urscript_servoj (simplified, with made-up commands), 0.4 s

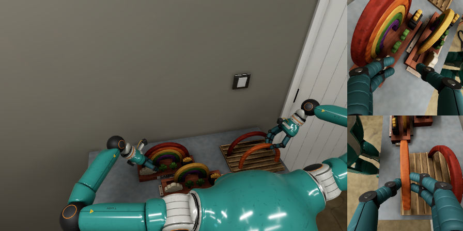R joints 57 105 -47 119 -44 65 -158, 350 -277 170, -2 58 -81, 100 1 -2, 11, tips 0 -13 145, 12 15 146, -12 15 147. L joints 25 82 -8 115 -69 73 -116, 387 277 114, 9 -58 -81, -86 -46 23, 40, tips 0 29 146, 12 -28 147, -12 -28 147. Torso joints 472. Base. Camera -372 332 1016, 76 -16 -63, -21 -98 -1
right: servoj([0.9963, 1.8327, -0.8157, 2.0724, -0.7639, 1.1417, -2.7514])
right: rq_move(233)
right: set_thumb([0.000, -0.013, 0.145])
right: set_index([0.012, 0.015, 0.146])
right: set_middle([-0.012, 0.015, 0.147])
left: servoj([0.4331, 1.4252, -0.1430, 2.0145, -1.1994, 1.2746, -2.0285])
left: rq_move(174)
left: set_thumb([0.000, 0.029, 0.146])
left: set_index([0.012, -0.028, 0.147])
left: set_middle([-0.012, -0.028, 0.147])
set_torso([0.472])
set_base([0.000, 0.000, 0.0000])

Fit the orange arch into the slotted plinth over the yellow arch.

right: servoj([1.2814, 1.5813, -0.8173, 2.0823, -0.9106, 1.2167, -2.3400])
right: rq_move(255)
right: set_thumb([0.000, 0.018, 0.126])
right: set_index([0.012, -0.010, 0.134])
right: set_middle([-0.012, -0.013, 0.133])
left: servoj([0.4293, 1.4317, -0.1320, 2.0199, -1.1946, 1.2726, -2.0271])
set_torso([0.470])
